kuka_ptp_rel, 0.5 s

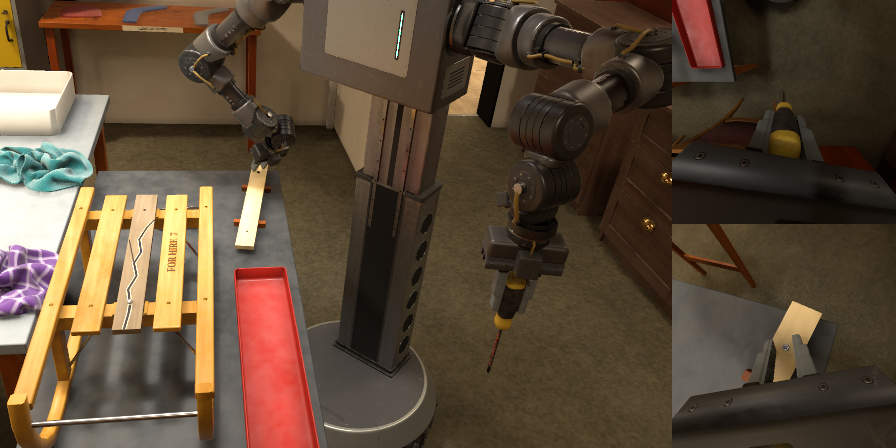R joints 8 51 -117 101 -33 -77 66, -84 -479 773, -15 -55 -82, -96 27 0, 24. L joints 112 60 -122 87 -78 11 147, 502 527 1136, 0 0 -100, -53 85 0, 29. Torso joints 916. Base. Camera 1308 717 1744, -71 -45 -54, -58 81 8

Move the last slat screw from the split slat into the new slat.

R: PTP_REL {A1 7.83, A2 10.47, A3 1.56, A4 14.29, A5 -5.02, A6 -0.75, A7 -4.02}
R: GRIP(37.3)
L: GRIP(0.2)
